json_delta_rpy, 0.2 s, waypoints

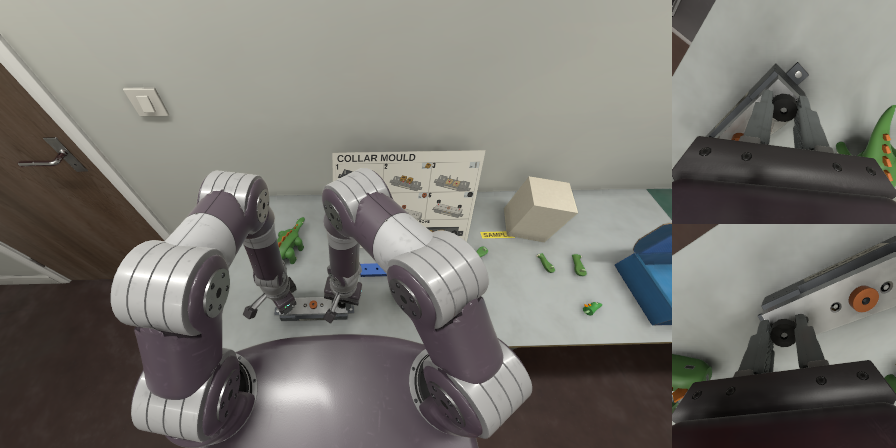R 313 -28 62, -1 0 -100, 24 97 0, 28. L 315 144 63, 1 0 -100, 82 57 1, 28. Base. Camera 14 0 912, 57 -2 -82, -3 -100 0

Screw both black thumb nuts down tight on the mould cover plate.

{"right": {"rotation": {"roll": -1.0, "pitch": -0.5, "yaw": -27.0}, "grip": 0.21}, "left": {"position": {"x": 0.4, "y": -0.2, "z": -0.4}, "rotation": {"roll": 0.3, "pitch": 0.6, "yaw": -27.0}, "grip": 0.20}, "base": {"forward": -0.2, "left": 0.2, "turn_left": 0.0}}
